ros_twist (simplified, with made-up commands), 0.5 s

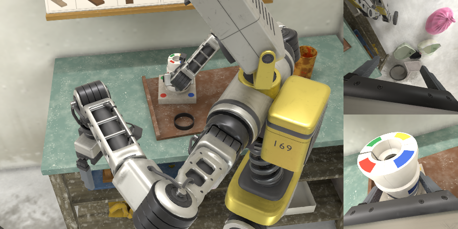R 483 -380 92, 45 -67 -59, -83 -56 0, 88. L 269 343 433, 0 0 -100, 0 100 0, 110. Base. Camera -193 820 1216, 36 -62 -70, -87 -49 -2

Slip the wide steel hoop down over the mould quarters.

right_twist: {linear: {x: 0.002, y: 0.000, z: 0.009}, angular: {x: -0.01, y: -0.02, z: 0.00}}
right_gripper: {position: 0.099}
left_twist: {linear: {x: 0.000, y: 0.000, z: 0.000}, angular: {x: 0.00, y: 0.00, z: 0.00}}
left_gripper: {position: 0.110}
cmd_vel: {linear: {x: 0.000, y: 0.000}, angular: {z: 0.000}}
